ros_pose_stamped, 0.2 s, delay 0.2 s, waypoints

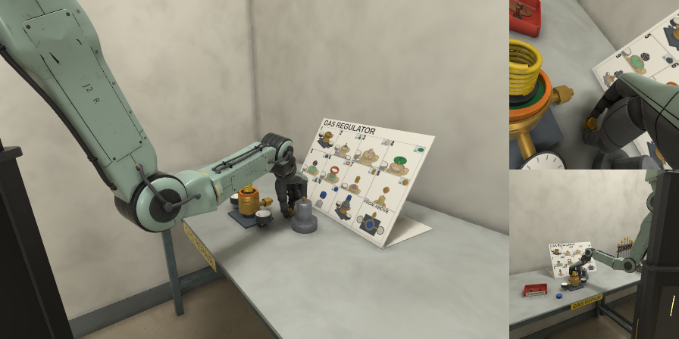R 442 459 820, 0 0 -100, 45 89 0, 10, tips 20 35 148, 21 78 149, 8 52 83, -13 49 74. Base. Camera 365 -385 1235, -3 95 -31, 100 1 -6
pose: {position: {x: 0.4417, y: 0.4586, z: 0.8204}, orientation: {x: 0.233, y: 0.972, z: 0.001, w: 0.000}}
gripper: {position: 0.0103}
thumb: {thumb_x: 0.0195, thumb_y: 0.0355, thumb_z: 0.1480}
index: {index_x: 0.0206, index_y: 0.0776, index_z: 0.1493}
middle: {middle_x: 0.0082, middle_y: 0.0522, middle_z: 0.0835}
ring: {ring_x: -0.0134, ring_y: 0.0488, ring_z: 0.0737}
base: {forward: 0.0000, left: 0.0000, turn_left: 0.000}

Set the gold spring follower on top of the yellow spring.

pose: {position: {x: 0.4418, y: 0.4588, z: 0.8267}, orientation: {x: 0.234, y: 0.972, z: 0.007, w: 0.001}}
gripper: {position: 0.0000}
thumb: {thumb_x: 0.0202, thumb_y: 0.0428, thumb_z: 0.1464}
index: {index_x: 0.0216, index_y: 0.0695, index_z: 0.1473}
middle: {middle_x: 0.0082, middle_y: 0.0522, middle_z: 0.0776}
ring: {ring_x: -0.0134, ring_y: 0.0503, ring_z: 0.0693}
base: {forward: 0.0001, left: 0.0000, turn_left: 0.000}
